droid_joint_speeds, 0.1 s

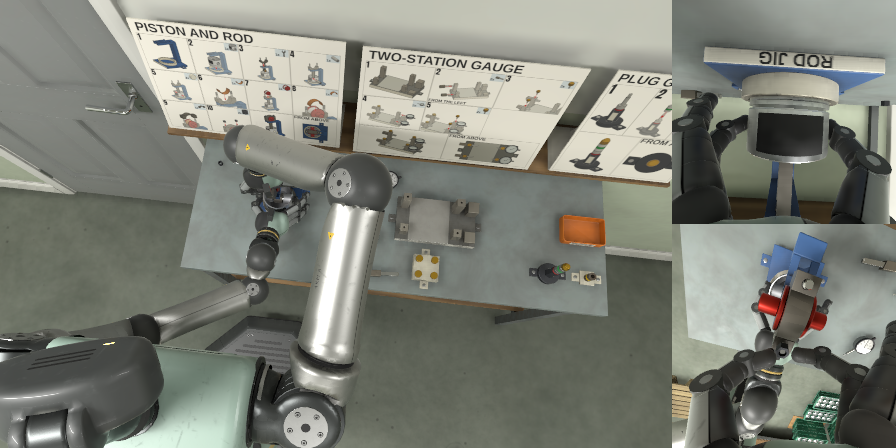R joints 114 10 -128 96 -54 20 -118, 536 -57 220, 0 1 -100, 37 -93 -1, 14, tips 0 -17 129, 23 102 129, 0 15 131, -23 103 129. L joints 10 -3 -61 81 56 -35 -84, 568 -61 55, 87 -2 -49, 2 100 1, 77, tips 0 52 145, 23 -78 145, 0 -43 144, -23 -77 145. Torso joints 849. Base. Camera 160 -266 1307, 27 3 -96, 11 -99 0

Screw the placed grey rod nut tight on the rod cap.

[0.03, 0.04, 0.00, 0.11, 0.03, -0.11, -0.05, 0.89, 0.000, 0.000, 0.000, 0.000, 0.000, 0.000, 0.000, 0.000, 0.000, 0.000, 0.000, 0.000, 0.00, 0.00, 0.00, 0.00, 0.00, 0.00, 0.00, 0.51, 0.000, 0.000, 0.000, 0.000, 0.000, 0.000, 0.000, 0.000, 0.000, 0.000, 0.000, 0.000, 0.000, 0.000, 0.000, 0.00]
